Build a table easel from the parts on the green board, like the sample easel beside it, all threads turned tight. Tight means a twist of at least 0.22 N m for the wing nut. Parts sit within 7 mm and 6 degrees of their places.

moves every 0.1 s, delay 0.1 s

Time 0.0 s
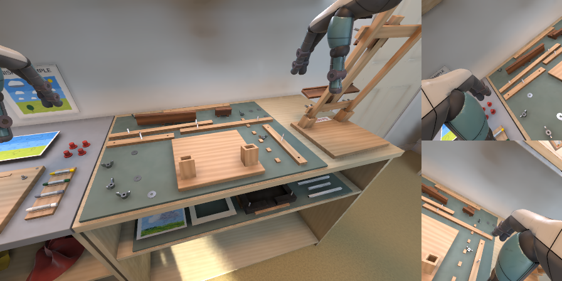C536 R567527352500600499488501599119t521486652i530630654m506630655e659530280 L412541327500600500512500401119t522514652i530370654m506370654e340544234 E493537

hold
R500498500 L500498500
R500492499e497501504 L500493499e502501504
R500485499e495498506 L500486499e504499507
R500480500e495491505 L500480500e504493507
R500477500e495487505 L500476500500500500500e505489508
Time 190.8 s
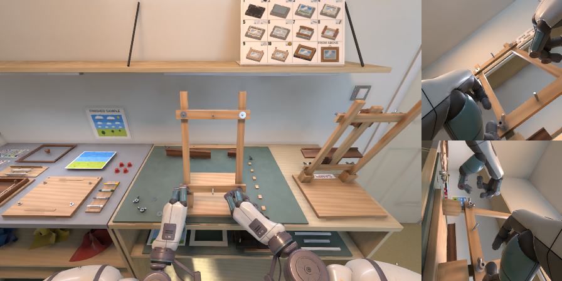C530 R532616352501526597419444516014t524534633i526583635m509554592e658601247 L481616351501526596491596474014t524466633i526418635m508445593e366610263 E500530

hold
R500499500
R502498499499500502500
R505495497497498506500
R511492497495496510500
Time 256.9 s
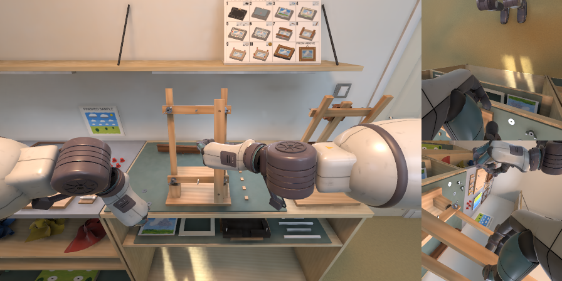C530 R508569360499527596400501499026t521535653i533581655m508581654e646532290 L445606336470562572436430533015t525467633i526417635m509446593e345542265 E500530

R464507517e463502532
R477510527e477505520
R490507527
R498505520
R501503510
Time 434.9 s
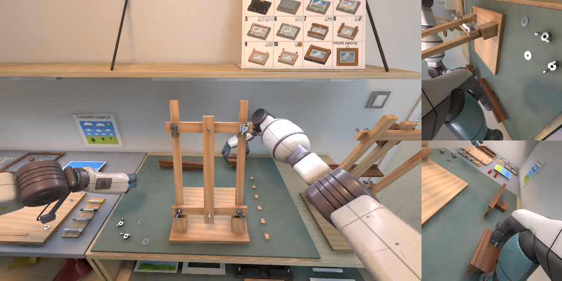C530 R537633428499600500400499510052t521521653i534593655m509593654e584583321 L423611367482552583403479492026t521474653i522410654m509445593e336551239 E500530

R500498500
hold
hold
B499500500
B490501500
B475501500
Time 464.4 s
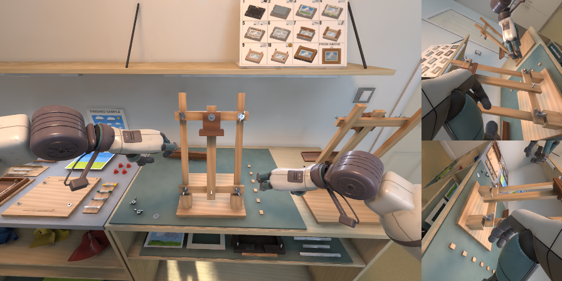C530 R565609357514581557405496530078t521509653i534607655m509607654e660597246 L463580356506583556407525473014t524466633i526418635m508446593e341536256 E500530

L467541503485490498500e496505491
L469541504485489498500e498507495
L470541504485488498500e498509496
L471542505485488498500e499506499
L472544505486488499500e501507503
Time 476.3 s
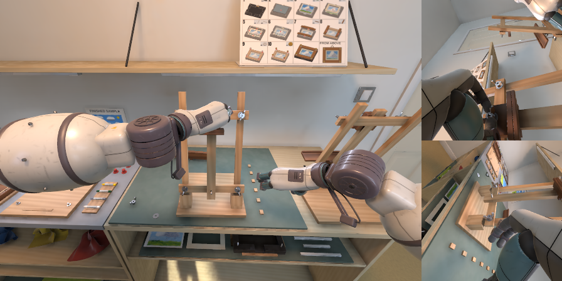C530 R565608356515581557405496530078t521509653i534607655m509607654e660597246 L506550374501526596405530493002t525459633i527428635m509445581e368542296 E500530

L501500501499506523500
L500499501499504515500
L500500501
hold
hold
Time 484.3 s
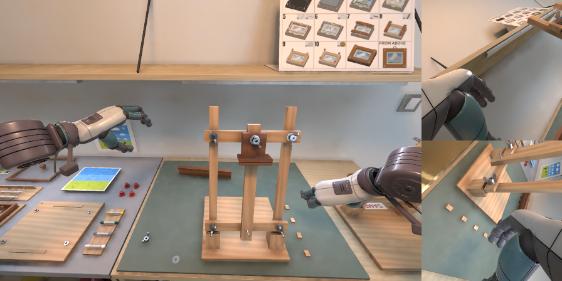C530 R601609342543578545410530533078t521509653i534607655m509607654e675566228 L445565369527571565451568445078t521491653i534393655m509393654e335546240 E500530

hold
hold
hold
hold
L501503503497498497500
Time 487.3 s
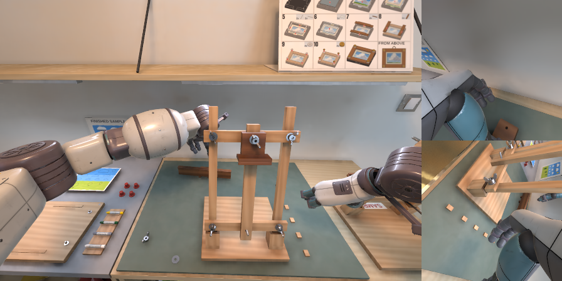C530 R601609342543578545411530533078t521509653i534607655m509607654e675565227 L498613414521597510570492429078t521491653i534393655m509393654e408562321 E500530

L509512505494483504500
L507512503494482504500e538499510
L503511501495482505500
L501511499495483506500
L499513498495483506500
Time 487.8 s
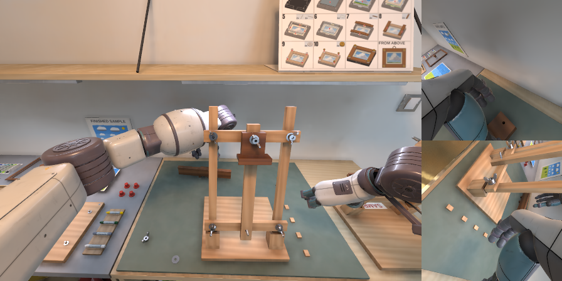C530 R601609342543578545410530533078t521509653i534607655m509607654e675565227 L501620415512599505590491457078t521491653i534393655m509393654e429563327 E500530

L497513497496482506500
L496514497497483505500e526499503
L497514497498486505500e523494503
L498513498499490504500e518497502
L499511499499494502500
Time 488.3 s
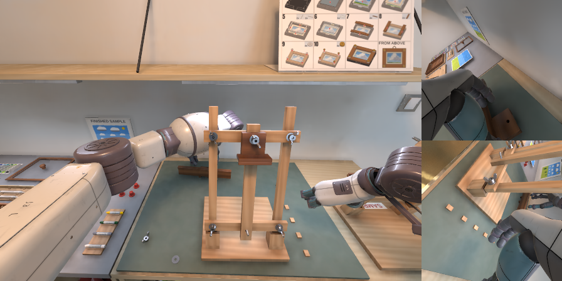C530 R601609342543578545410530533078t521509653i534607655m509607654e675565227 L499627414502600500599498485078t521491653i534393655m509393654e444563328 E500530

L499507500
hold
hold
hold
hold
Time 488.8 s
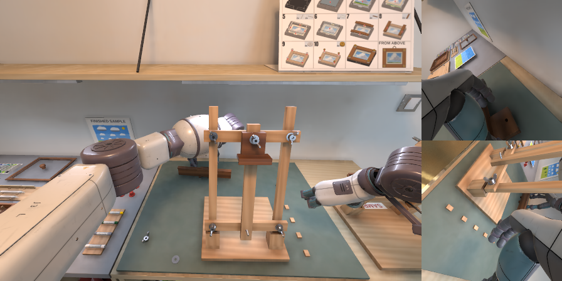C530 R601609342543578545410530533078t521509653i534607655m509607654e675565227 L499629414501600500599499489078t521491653i534393655m509393654e447564328 E500530

hold
L500506503500499501500
L500512506
L501516504
L501517502
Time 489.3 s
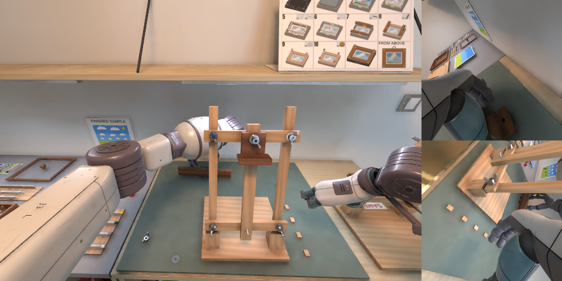C530 R601609342543578545410530533078t521509653i534607655m509607654e675565227 L499633415500600499599500490078t521491653i534393655m509393654e449565328 E500530

L500518500
L499517500
L500512500
L501508500
hold
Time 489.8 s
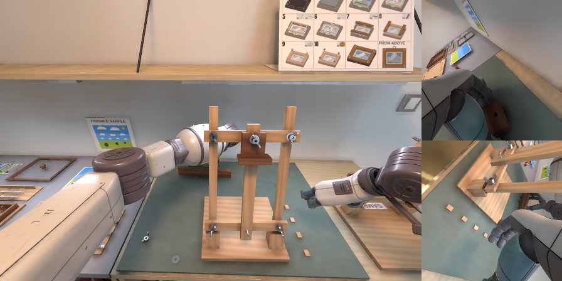C530 R601609342543578545410530533078t521509653i534607655m509607654e675565227 L499641415500600500599500490078t521491653i534393655m509393654e451570327 E500530

hold
Lt500498500i500501500m500502500
Lt500495500i500505500m500505500
hold
Lt500495500i500505500
Lt500495500i500505500m500505500
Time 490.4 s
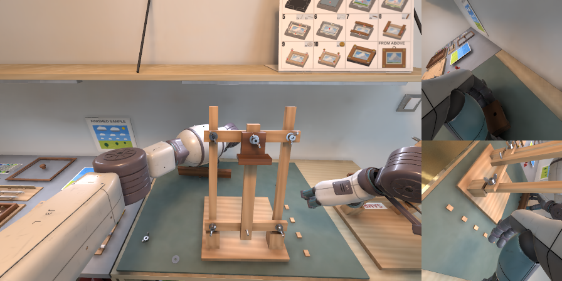C530 R601609342543578545410530533078t521509653i534607655m509607654e675565227 L499641415500600500599500490072t522488653i533397655m509396654e451570328 E500530

Li500505500m500505500
Lt500496500i500505500m500505500
Lt500496500i500505500m500505500
Lt500496500i500505500m500505500
Lt500496500i500505500m500505500
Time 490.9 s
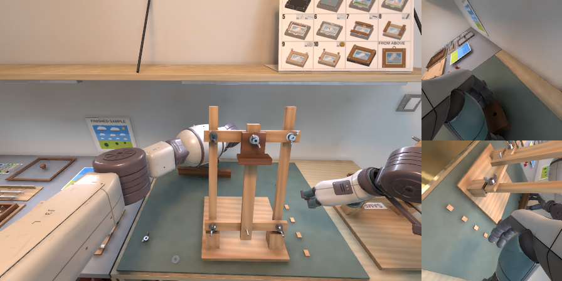C530 R601609342543578545410530533078t521509653i534607655m509607654e675565227 L499641415500600500599500490063t522485653i534402655m509402654e451570328 E500530

Lt500495500i500499500m500505500
Li500499500m500499500
Lt500495500
Lt500495500
L499502500t500495500
Lt500495500
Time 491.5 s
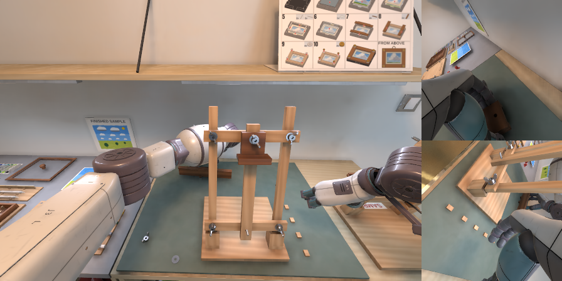C530 R601609342543578545410530533078t521509653i534607655m509607654e675565227 L499641415500600500599500490058t522481654i534402655m509403654e451570328 E500530

Lt500495500
Lt500499500i500501500
Lt501486498i499507499m500507499
Lt502473494i499514498m500513497
Lt503464491i499518497m500517496
Li499516497
Lt502464491i499518497m499518495
hold
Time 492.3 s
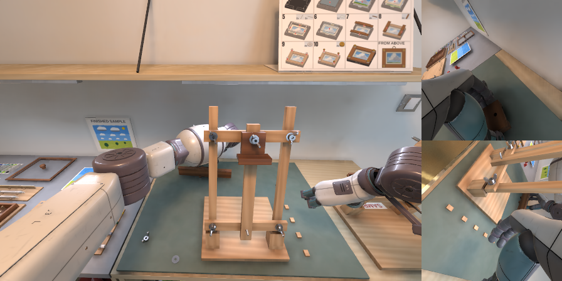C530 R601609342543578545410530533078t521509653i534607655m509607654e675565227 L499641415500600500599500490052t522477653i534405654m509405654e451570328 E500530

hold
L499496500
L499490500
L500482500e497488502
L500478500e497486502
L500480500e498489502
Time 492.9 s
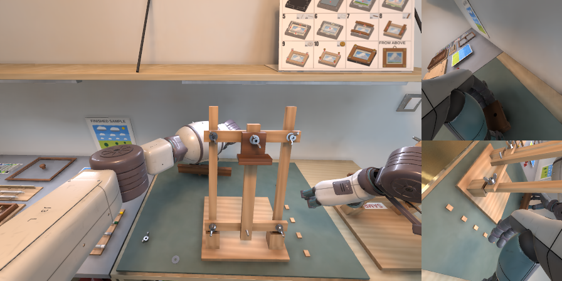C530 R601609342543578545410530533078t521509653i534607655m509607654e675565227 L499636415500600500599500490052t521478653i534406654m509405654e450568328 E500530

L500487500e499493501
hold
L500497500
hold
hold
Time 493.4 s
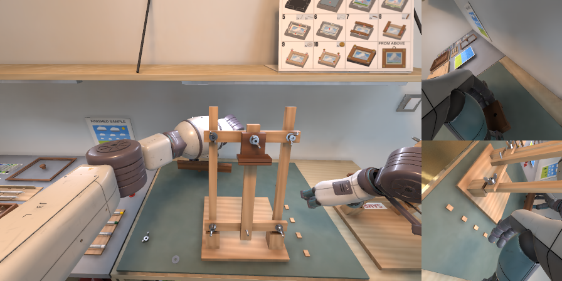C530 R601609342543578545410530533078t521509653i534607655m509607654e675565227 L499631415500600500599500490052t521478653i534406654m509405654e449565328 E500530

hold
L501500500
L500499499500502500500
L497496497502506499500
L491492493504511498500
L482490489506514498500
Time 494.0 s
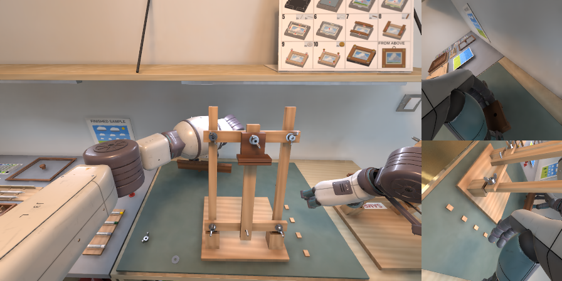C530 R601610342543578545410530533078t521509653i534607655m509607654e674565227 L498631415500600501599500486052t521478653i534406654m509405654e446565328 E500530

L476490486507516498500
L472491485507517498500e436493488
L470492484506517498500e437492484
L469492483506516498500e438493480
L470493482507516499500e441494477
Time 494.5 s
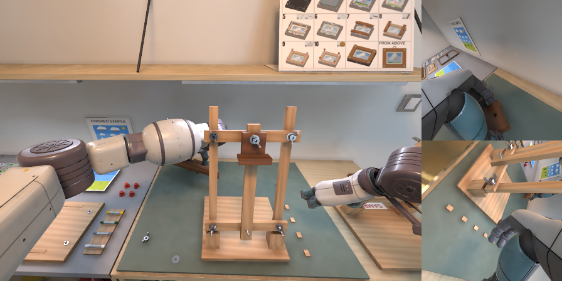C530 R601609342542578545410530533078t521509653i534607655m509607654e675565227 L487626408505599513591501458052t521478653i534406654m509405654e415562323 E500530

L470494482507516499500e445495475
L472493482507516500500e448495473
L473493482508516500500t504464491e451495471
L476495482508516501500e454496470
L478493482508516501500e457495469
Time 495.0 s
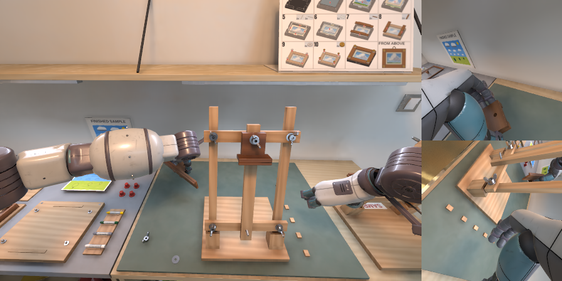C530 R601609342542578545410530533078t521509653i534607655m509607654e675565227 L472623399511596524574508433052t521478653i534406654m509405654e386559309 E500530

L480494481508515501500e460496468
L482493482509515501500e463497467
L485493481510515502500e467497468
L487494481510515503500
L490494482509515503500
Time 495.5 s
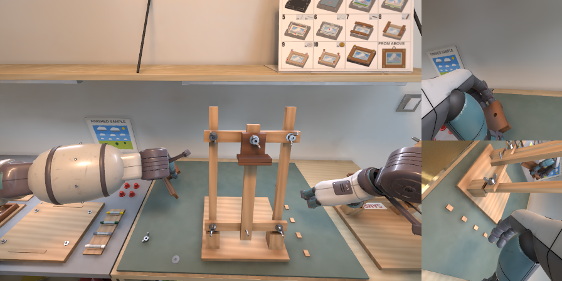C530 R601609342542578545410530533078t521509653i534607655m509607654e675565227 L462619390517592536552523418052t522478653i534406654m509405654e366557293 E500530

L492495484508513503500
L494496487507510503500
L497497491505507502500
L499499495503505501500
L500500498
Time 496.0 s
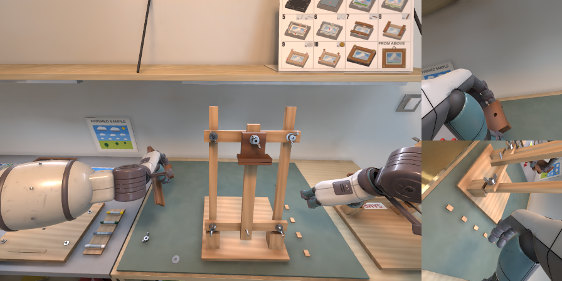C530 R601609342543578545410530533078t521509653i534607655m509607654e675565227 L458616382521587545532538413052t522478653i534406654m509405654e355557280 E500530

hold
hold
B496499500
B486495500
B472489500
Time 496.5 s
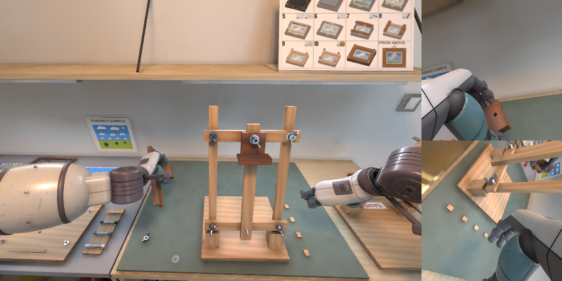C530 R601609341543579545410530533078t521509653i534607655m509607654e675565227 L458617381522587545530538413052t522478653i534406654m509405654e354557278 E500530

B458485499
B449482499
B446480499
B448481499
B455484499
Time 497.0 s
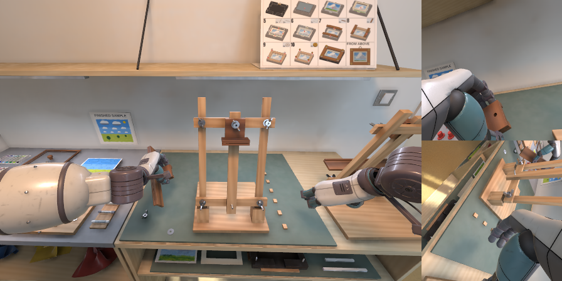C530 R601609342543578545410530533078t521509653i534607655m509607654e673566231 L458616382522586546530539413052t522478653i534406654m509405654e353558282 E500530

L499502503 B466488500
B481493500
hold
hold
hold
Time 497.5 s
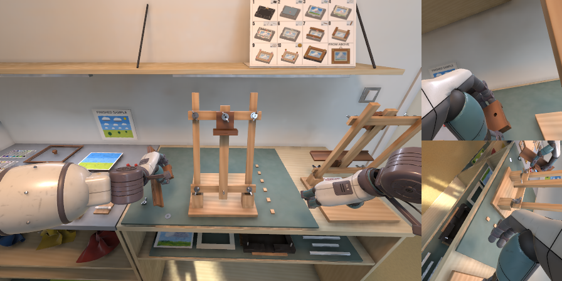C530 R601609342542578546410529533078t521509653i534607655m509607654e675565228 L458615382521586546530539413052t522478653i534406654m509405654e354558279 E500530

hold
hold
hold
hold
hold
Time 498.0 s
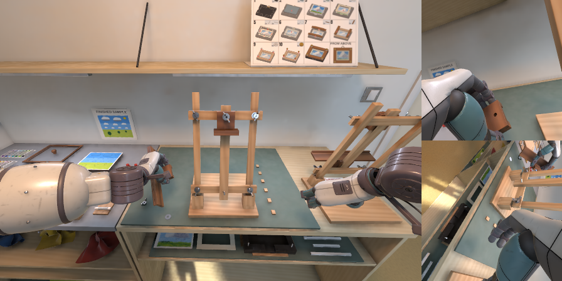C530 R601609342543578545410530533078t521509653i534607655m509607654e675565228 L458616382522586546530539413052t522478653i534406654m509405654e354558279 E500530

hold
hold
L499497494503504502500
L498496489506507503500
L498495484508510504500
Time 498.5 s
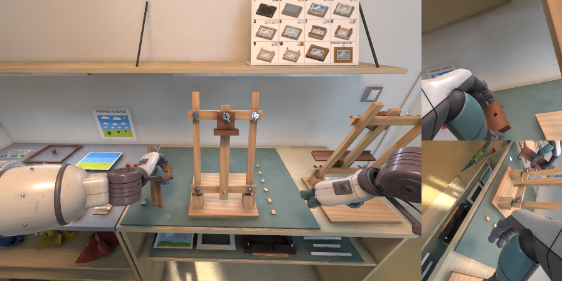C530 R601609342543578545410530533078t521509653i534607655m509607654e675565227 L457615380522585547526541413052t522478653i534406654m509405654e353557277 E500530

L498495482510513506500
L499495481511514507500
L501494481511514507500
L503494481511513508500e489499479
L504495481512512508500e490499481
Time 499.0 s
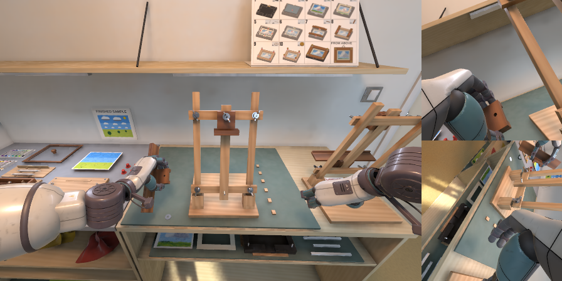C530 R601609342543578545410530533078t521509653i534607655m509607654e675565227 L458612371524578557500559419052t522478653i534406654m509405654e346559265 E500530

L505494482512512509500
L506495481511512509500
L508494481511511510500
L508496482511510510500
L510496483511510511500
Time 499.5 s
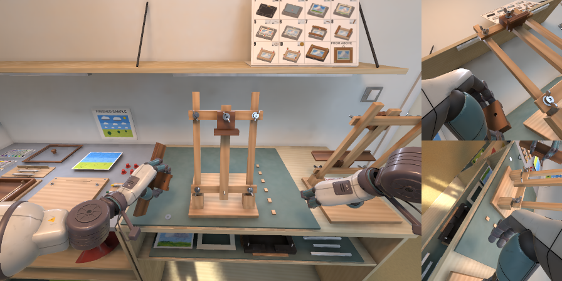C530 R601609342543578545410530533078t521509653i534607655m509607654e675565227 L461609362524569568473572436052t522478653i534406654m509406654e342559256 E500530

L511496484511510512500
L513497483511509512500
L515497483511509512500e501498501
L517497484511508513500
L519497486511507513500
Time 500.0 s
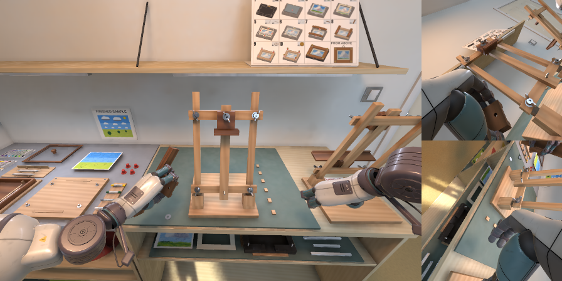C530 R601609342543578545410530533078t521509653i534607655m509607654e675565227 L468606353522559578447575459052t523478653i534406654m509406654e341559254 E500530

L522499486510507514500
L523500487510507515500
L525500488510506515500
L527501489509505515500e512499525
L531502490509505515500e516498532
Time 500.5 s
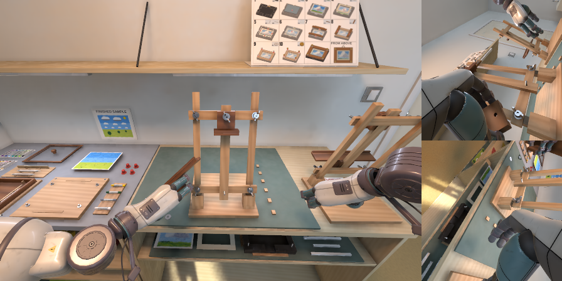C530 R601609342543578545410530533078t521509653i534607655m509607654e675565227 L480606347517548586425563480052t523478653i534406655m509406654e344561260 E500530

L533504492509504516500t502464490e520499537
L536506493508504516500e525500541
L538505494508503516500e531498546
L538507496508502517500e535498548
L538508499507502518500e540495549
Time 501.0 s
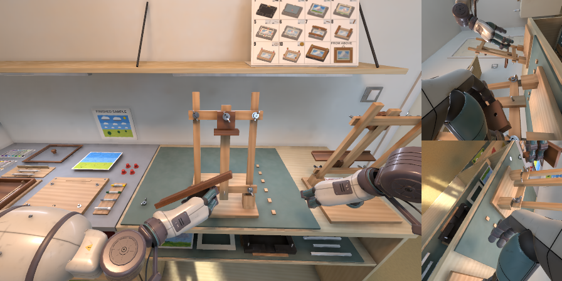C530 R601609342543578545411530533078t521509653i534607655m509607654e675565227 L498608343511537592409540494052t523477653i534405655m509406654e356560281 E500530

L537508502507502517500e544493547
L536508504506502517500e546490544
L529508507506501516500e542489537
L522507509505500514500e536487530
L512505509503500511500e524490518
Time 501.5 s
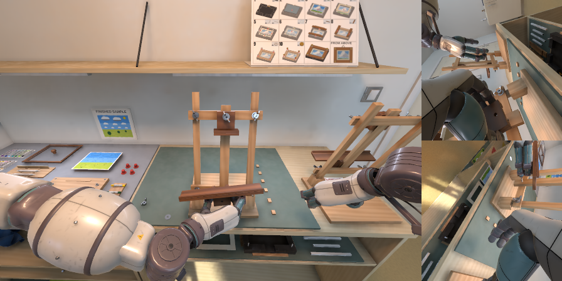C530 R601609342543578545411530533078t521509653i534607655m509607654e675565227 L515612345503527596401511500052t523477653i534405655m509405654e379557304 E500530

L506502508502500508500e513491510
L501501505e506495504
Lt501465491e501498501
hold
hold
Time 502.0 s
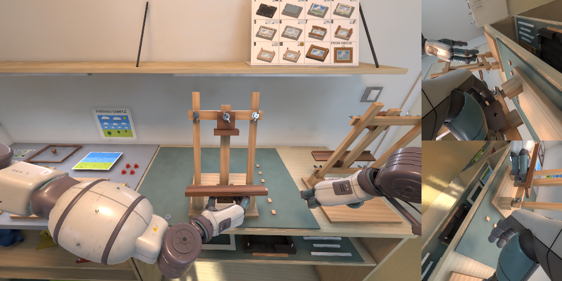C530 R601609342543578545410530533078t521509653i534607655m509607654e675565227 L517613348501525597400501500052t522477653i534405655m509405654e386553310 E500530

hold
hold
L500502506499500501500
L499503512498500501500
L500502510498501501500
hold
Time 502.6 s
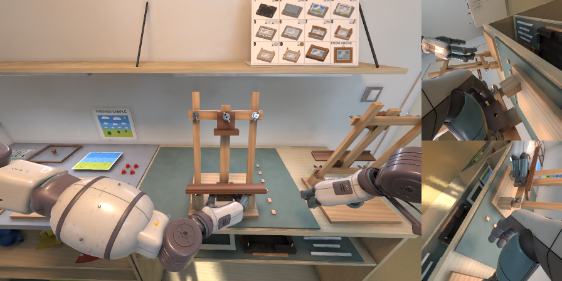C530 R601609342543578545410530533078t521509653i534607655m509607654e675565227 L517614352500526597400500500052t522477653i534405655m509405654e386553310 E500530

hold
hold
hold
L500501502
L500501505e502497501
L499501506
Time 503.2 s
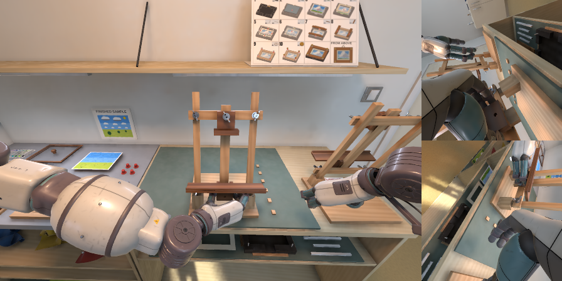C530 R601609342543578545410530533078t521509653i534607655m509607654e675565227 L517615353501527596400500501052t522477653i534405655m509405654e386552310 E500530

L500501506
L500501503499499500500
hold
L500499500500500500500
hold
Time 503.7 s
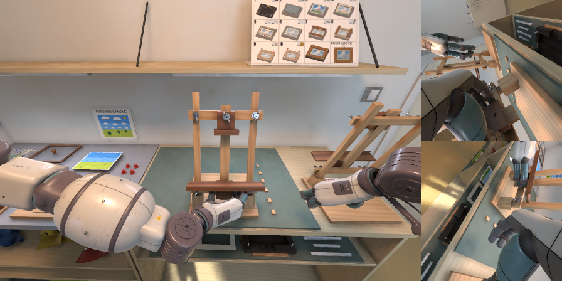C530 R601609342543578545410530533078t521509653i534607655m509607654e675565227 L517615354500527596400500501052t522477653i534405655m509405654e386551310 E500530

hold
L500500502
L500501503
L500501504
L500501504
hold
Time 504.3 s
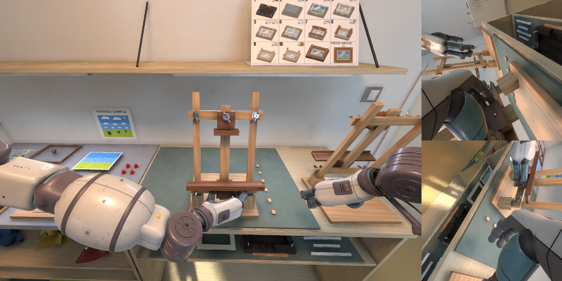C530 R601609342543578545410530533078t521509653i534607655m509607654e675565227 L517615356500527596400500501052t522477653i534405655m509405654e386551310 E500530

hold
hold
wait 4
L500500502
L500501505
Lt500465491
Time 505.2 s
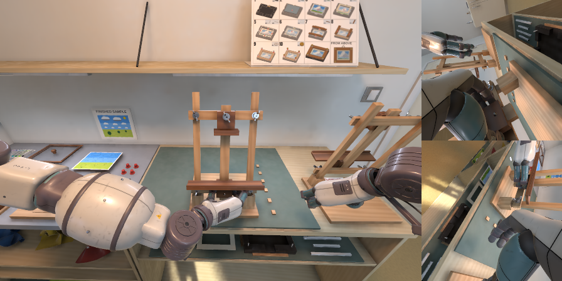C530 R601609342543578545410530533078t521509653i534607655m509607654e675565227 L517616356501527596400500501052t522477653i534405655m509405654e386552310 E500530

hold
hold
Lt501473494i498514498m500513497
Lt500491499i499505500m500505499
Lt501500500i500499500m499500500
L499500500t500501500m500499500
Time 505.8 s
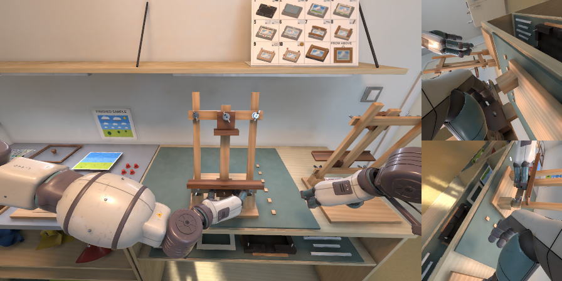C530 R601609342543578545410530533078t521509653i534607655m509607654e675565227 L517616357501527596400500501053t521478653i534405655m509405654e386552310 E500530

Li500499500
L500499498t499500500i500499500m500499500
L500496487t500502500i500498500m500497500e502497501
L501493475t500508500i500494500m500493500e501498501
L501492469t500511500i500491500m500490500e501501500
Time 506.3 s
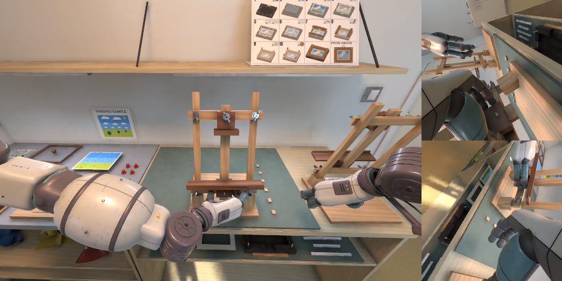C530 R601609342543578545410530533078t521509653i534607655m509607654e675565227 L517614352501527596400500501061t522482654i534401655m509400655e386551310 E500530

L501492472t500510500i500490500m500490500e501502500
L500495483i500495500m500495500e501502500
Lt500502500m500499500e501501501
L500501500i500501500m500501500
hold
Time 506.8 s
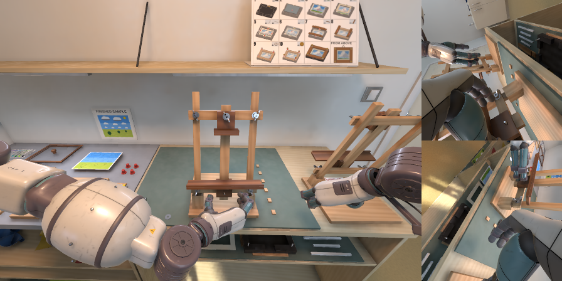C530 R601609342543578545410530533078t521509653i534607655m509607654e675565227 L517612344501527596400500501079t521492654i534392655m509392655e386551310 E500530

Lm500501500
Lt500502500i498497500m499507498
Lt500509501i495489501m498527488
Lt500516500i492486500m498544466
Lt500519498i492483498m500543452
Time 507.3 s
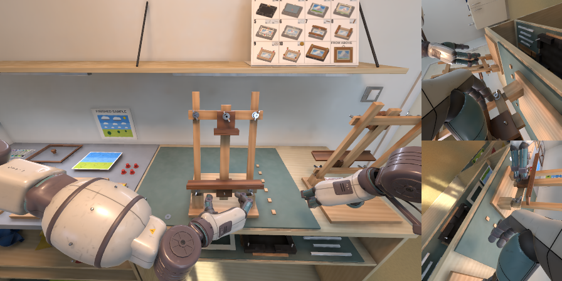C530 R601609342543578545410530533078t521509653i534607655m509607654e675565227 L517612344501527596400500501079t521501654i529382656m508420641e386551310 E500530

Li492488497m500525453
Li497492498m501509472
Li497498499m501502489
Li499500500m500501496
L498501500t500494501i499502500
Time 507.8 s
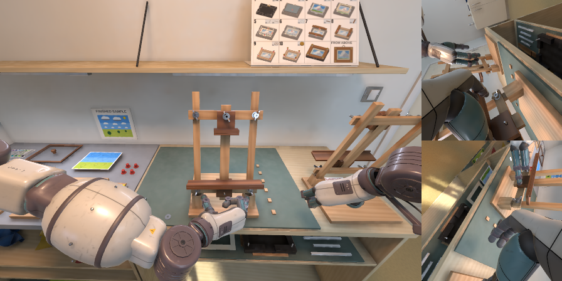C530 R601609342543578545410530533078t521509653i534607655m509607654e675565227 L517612344501527596400500501085t521513652i522371653m508445595e386551310 E500530

L488506498499499499500t500490501i499504501
L475512496498499499500t500488501i500507502e478504483
L463518493495498498500t500489500i500509501e466504474
L455521491493497497500t500490500i500511501e459504466
L452523490492496497500t500489500i500511500e456507460
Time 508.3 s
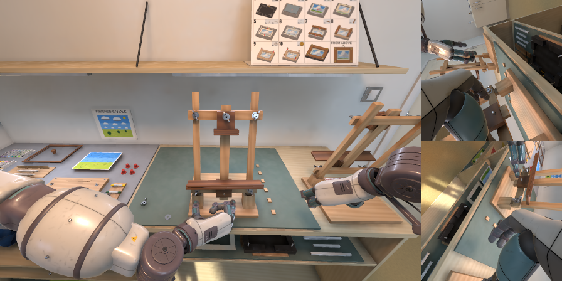C530 R601609342542578545410530533078t521509653i534607655m509607654e675565227 L505618342499532595400502498065t522499653i522381655m508446593e377553304 E500530

L451522492491495496500t500490499i500510500e457504457
L451520495489493495500t501490493i500510499e460500456
L452516499487492494500t502489486i500511494e464496455
L457510503486491493500t502490483i501511488e472492461
L463507506486490492500i502510484e479490469
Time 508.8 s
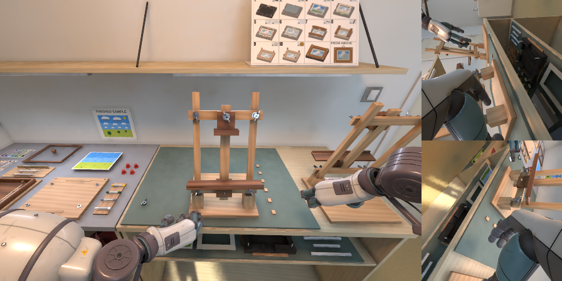C530 R601609342542578545410530533078t521509653i534607655m509607654e675565227 L479629339492550586402510485039t523481644i522399651m508446593e355554281 E500530

L470502508486489492500t501494493i503509486
L475498511486488492500t500493497i502509492
L479498511486488492500t500495498i501503497
L482497511486489492500t500499499i501503499
L484496512487489492500i500502500
